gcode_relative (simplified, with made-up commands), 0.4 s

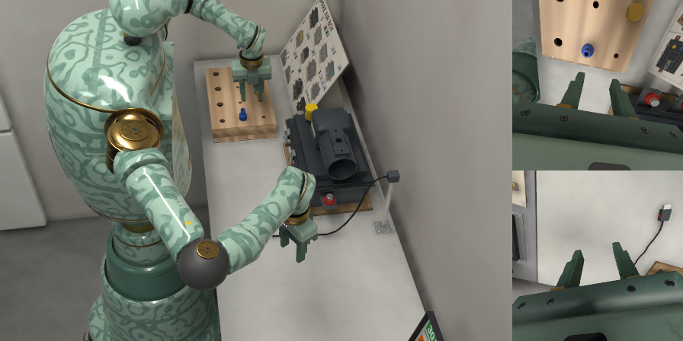R 387 -309 181, 1 -1 -100, -55 84 -1, 46. L 333 291 148, 0 0 -100, 100 5 0, 40. Base. Camera 245 -1229 1397, 5 70 -72, 100 -7 -1

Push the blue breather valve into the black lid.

T2 G91 G1 X-20.6 Y15.7 Z-33.3
